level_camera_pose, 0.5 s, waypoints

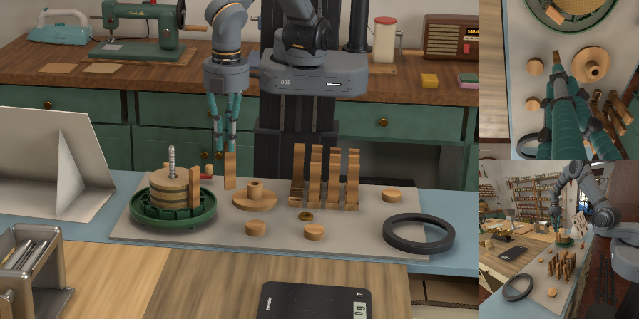R -25 687 1680, 0 100 1, -69 -1 73, 14. Camera 894, 0 40 92, 100 -1 0
R494672670500600501431499573014

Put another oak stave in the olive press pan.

R470675660500600499421500561009
